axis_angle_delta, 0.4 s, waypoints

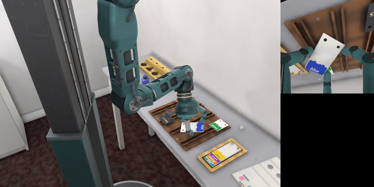R 327 129 52, 29 13 -95, 24 95 21, 71, tips 0 -44 152, 38 22 152, -38 22 152. Base. Camera 151 -603 752, -5 81 -58, 100 2 -5

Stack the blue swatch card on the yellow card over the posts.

position: 3.2 -3.2 0.6; rotation: 0.35 -0.04 -0.94 35.4; gripper: 6.9; thumb: 0.0 0.1 0.0; index: -0.1 0.0 0.0; middle: 0.1 0.0 0.0
base: 0.0 0.0 0.0
